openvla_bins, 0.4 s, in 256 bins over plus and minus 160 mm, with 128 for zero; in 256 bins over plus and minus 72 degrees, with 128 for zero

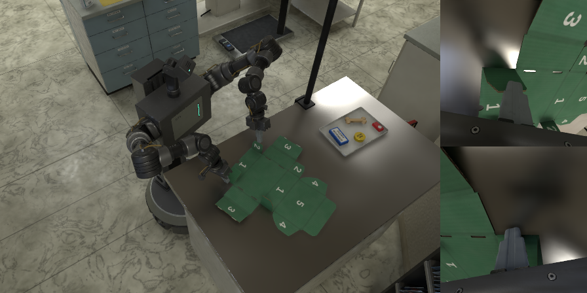R 30 156 1646, 37 60 71, -72 -30 63, 0. L 190 -33 1704, 15 83 54, 72 28 -63, 0. Base. Camera 1423, -1 -60 -80

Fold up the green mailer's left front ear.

138 144 103 127 129 127 1 108 165 138 125 126 131 1 128 128 128
